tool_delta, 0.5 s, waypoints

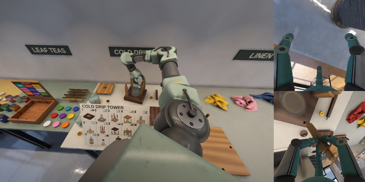R 38 484 589, 46 88 -10, 82 -46 -34, 14, tips 0 -12 143, 15 6 145, -15 7 145. L -355 324 -495, 0 100 0, 55 0 84, 142, tips 0 82 147, 71 -41 147, -71 -41 147. Base. Head -57 43. Camera 697, 0 69 73, 100 0 0

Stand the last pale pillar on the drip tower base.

R487482516497495492486t500501500i483498492m517497492 L499500500500500500500 B500500500
